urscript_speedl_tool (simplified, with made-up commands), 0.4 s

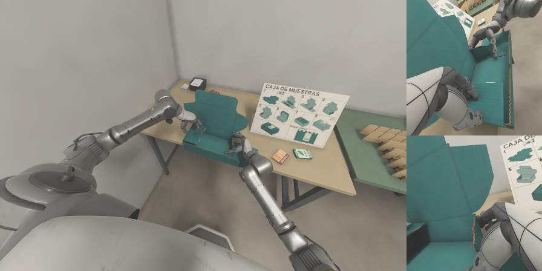R 151 623 480, -71 54 46, 40 -23 89, 103, tips 9 -8 133, 25 111 135, 7 111 135, -11 111 132. L -75 557 502, -9 100 -3, -96 -9 -27, 35, tips 16 -37 133, 23 -81 136, 6 -95 135, -11 -101 131. Base. Camera 1438, 0 76 65, 100 0 0

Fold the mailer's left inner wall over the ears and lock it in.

right: speedl(in_tool([0.000, 0.000, 0.000, 0.00, 0.00, 0.00]), a=5)
right: rq_move(40)
right: set_thumb([0.000, 0.000, 0.000])
right: set_index([0.000, 0.000, 0.000])
right: set_middle([0.000, 0.000, 0.000])
right: set_ring([0.000, 0.000, 0.000])
left: speedl(in_tool([-0.010, -0.008, 0.010, 0.09, -0.06, 0.67]), a=5)
left: rq_move(131)
left: set_thumb([-0.002, 0.067, 0.011])
left: set_index([0.003, -0.023, 0.002])
left: set_middle([-0.002, 0.016, 0.002])
left: set_ring([0.000, 0.034, 0.000])
set_base([0.000, 0.000, 0.000])
